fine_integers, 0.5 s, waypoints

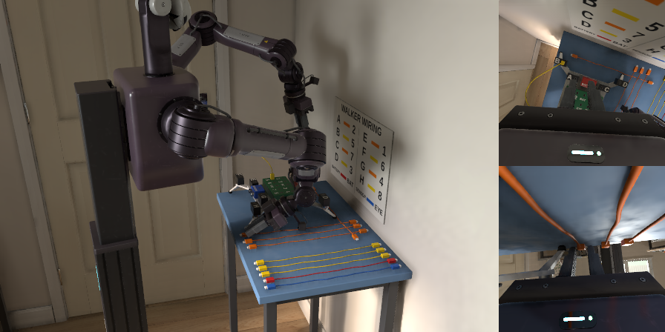R 299 14 18, -81 22 -54, -27 -96 1, 19. L 576 187 266, 27 3 -96, 10 -99 0, 19. Base. Camera -182 -1215 789, 34 86 -38, 93 -37 -2
29926,1358,1815,-26303,3663,14335,1887,57638,18745,26635,-30965,-1597,-4271,1885,0,0,0

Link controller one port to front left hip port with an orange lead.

29896,1382,1526,-26248,3648,14266,0,57651,18765,26627,-30967,-1599,-4267,1885,3,6,2
